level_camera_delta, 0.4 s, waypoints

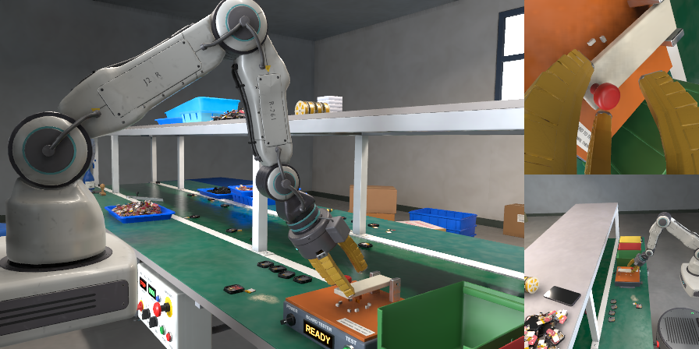R 168 266 782, 58 79 20, 75 -61 25, 47. Camera 377, 0 8 100, 100 -1 0

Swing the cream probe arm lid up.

R500500500500500500473
